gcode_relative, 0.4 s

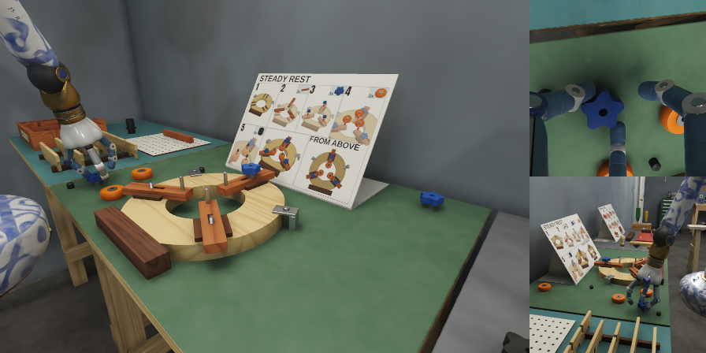R 381 221 31, 25 13 -96, 80 -59 13, 50, tips 0 -34 146, 28 16 146, -29 17 146. Base. Camera 188 -589 279, 66 67 -35, 71 -70 -1

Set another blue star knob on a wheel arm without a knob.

G91 G1 X-1.2 Y-0.9 Z-0.3 A0.0 B0.0 C0.0 S38.6
M100 (thumb) 0.0 2.6 0.3
M100 (index) -2.5 -1.2 -0.4
M100 (middle) 2.3 -1.2 -0.2
